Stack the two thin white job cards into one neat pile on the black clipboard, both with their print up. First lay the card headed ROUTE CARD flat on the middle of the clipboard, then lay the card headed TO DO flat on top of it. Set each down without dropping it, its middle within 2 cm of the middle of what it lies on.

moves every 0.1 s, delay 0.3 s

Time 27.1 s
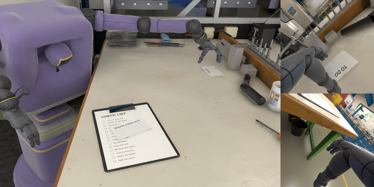C530 R398642420500600500572500430083t517489604i526592607m507592607e306595417 L589619544502600500401502487083t517512604i526408607m507408607e503582586

hold
hold
hold
hold
L497498499
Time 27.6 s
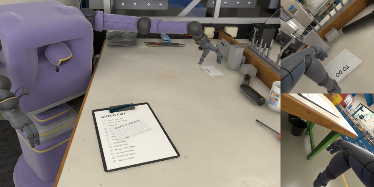C530 R398643420500600500572500430083t517489604i526592607m507592607e306595417 L590620544502600500401502486083t517512604i526408607m507408607e503582586

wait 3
L498500500
L499502500
L499504499
L500505499
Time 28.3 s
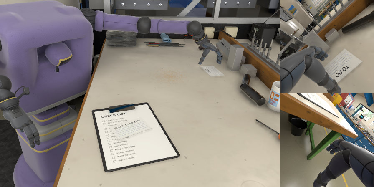C530 R398643420500600500572500430083t517489604i526592607m507592607e306595417 L590620544502600500401502486083t517512604i526408607m507408607e503582586

L500504499
L499504499
L499504500
L500504500500501500500
